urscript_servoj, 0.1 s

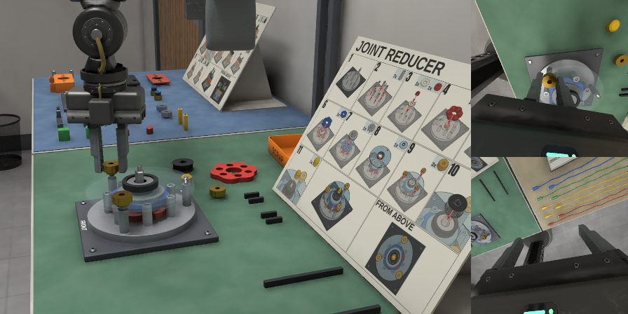R joints 143 32 -131 90 -84 42 134, 517 -350 370, 0 0 -100, 0 -100 0, 110. L joints 110 27 -125 127 -59 0 -96, 421 206 81, 0 0 -100, 98 -18 0, 27. Torso joints 746. Base. Camera 480 -656 398, 15 93 -34, 99 -16 1
servoj([2.4941, 0.5660, -2.2924, 1.5737, -1.4634, 0.7387, 2.3342]) # right
rq_move(0) # right
servoj([1.9250, 0.4649, -2.1804, 2.2096, -1.0319, 0.0048, -1.6697]) # left
rq_move(194) # left
set_torso([0.746])
set_base([0.000, 0.000, 0.0000])

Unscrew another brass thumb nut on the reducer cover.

servoj([2.4959, 0.5645, -2.2932, 1.5713, -1.4655, 0.7410, 2.3315]) # right
servoj([1.9234, 0.4692, -2.1683, 2.2102, -1.0431, 0.0094, -1.1595]) # left
rq_move(254) # left
set_torso([0.745])
set_base([0.000, 0.000, -0.0001])
